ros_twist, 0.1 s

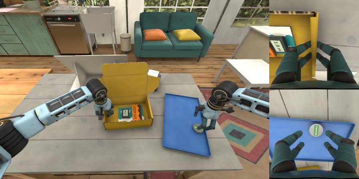R 392 -369 852, 0 0 -100, -97 23 0, 58, tips 18 -38 131, 19 37 131, -19 37 131, -19 -37 131. L 507 122 830, 14 0 -99, 0 100 0, 3, tips 18 9 131, 19 -10 131, -19 -10 131, -19 9 130. Base. Head -6 46. Camera 120 3 1394, 70 -8 -71, -10 -99 1

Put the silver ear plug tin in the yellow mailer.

right_twist: {linear: {x: 0.000, y: 0.000, z: 0.000}, angular: {x: 0.01, y: -0.02, z: 0.01}}
right_gripper: {position: 0.058}
right_thumb: {thumb_x: 0.000, thumb_y: 0.000, thumb_z: 0.000}
right_index: {index_x: 0.000, index_y: 0.000, index_z: 0.000}
right_middle: {middle_x: 0.000, middle_y: 0.000, middle_z: 0.000}
right_ring: {ring_x: 0.000, ring_y: 0.000, ring_z: 0.000}
left_twist: {linear: {x: 0.000, y: 0.000, z: 0.000}, angular: {x: 0.00, y: 0.00, z: 0.00}}
left_gripper: {position: 0.000}
left_thumb: {thumb_x: 0.000, thumb_y: 0.000, thumb_z: 0.000}
left_index: {index_x: 0.000, index_y: 0.000, index_z: 0.000}
left_middle: {middle_x: 0.000, middle_y: 0.000, middle_z: 0.000}
left_ring: {ring_x: 0.000, ring_y: 0.000, ring_z: 0.000}
cmd_vel: {linear: {x: 0.000, y: 0.000}, angular: {z: 0.00}}
head: {pan: 0.00, tilt: 0.00}
